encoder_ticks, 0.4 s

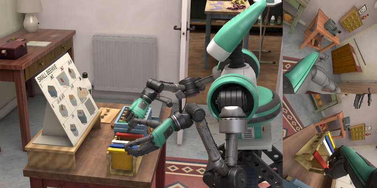R joints 64 19 -63 107 49 -63 -32, 493 112 142, 55 6 -83, -9 100 1, 12, tips 15 27 125, 15 66 126, 6 43 72, -10 41 63, -21 38 58. L joints 1 24 65 143 36 -88 108, 356 538 334, 98 -5 -17, 2 -92 39, 96, tips 15 12 123, 21 -106 124, 4 -106 125, -13 -107 122, -28 -104 102. Torso joints 222. Base. Camera -2 1733 952, 25 -90 -36, -96 -26 0
2776,2270,1336,3260,2603,1326,1682,12,15,27,125,15,66,126,6,43,72,-10,41,63,-21,38,58,2054,2326,2790,3680,2463,1049,3272,96,15,12,123,21,-106,124,4,-106,125,-13,-107,122,-28,-104,102,222,0,0,2048

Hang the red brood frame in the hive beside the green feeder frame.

2767,2261,1324,3250,2585,1336,1684,12,15,28,125,15,66,126,6,43,74,-10,41,66,-21,39,59,2054,2326,2790,3680,2464,1050,3271,96,15,12,123,21,-106,124,4,-106,125,-13,-107,122,-28,-104,102,222,0,0,2048
